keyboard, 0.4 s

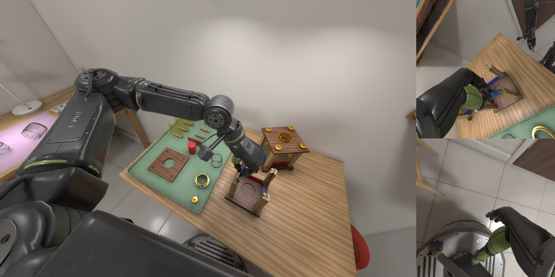R 268 980 -258, -37 77 52, 52 64 -57, 96, tips 15 -12 123, 21 106 124, 4 106 125, -13 107 122, -28 104 102. L 109 404 224, 0 99 11, -87 -6 48, 0, tips 15 -39 124, 24 -52 126, 5 -53 125, -10 -43 56, -22 -41 51. Base. Head 19 48. Camera 1425, 0 74 67, 100 0 0

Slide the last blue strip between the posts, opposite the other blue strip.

L> f1 w1 k1 q2
